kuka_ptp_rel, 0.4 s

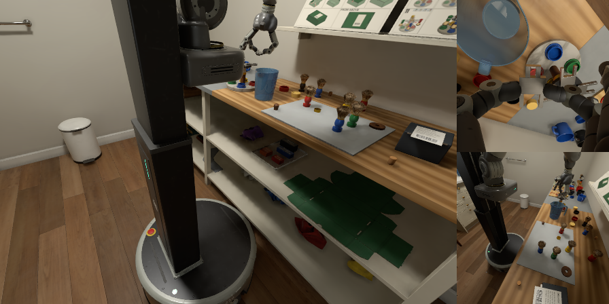R joints 16 41 58 105 -51 55 -86, 541 297 1070, 4 19 -98, -60 79 13, 28, tips 0 -27 158, 30 99 175, 0 24 161, -30 95 177. Torso joints 863. Base. Camera -251 -608 1226, 47 69 -55, 84 -55 3

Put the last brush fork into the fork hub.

PTP_REL {A1 -13.42, A2 5.75, A3 -1.98, A4 -14.36, A5 -2.91, A6 5.52, A7 -4.44}
GRIP(12.6)
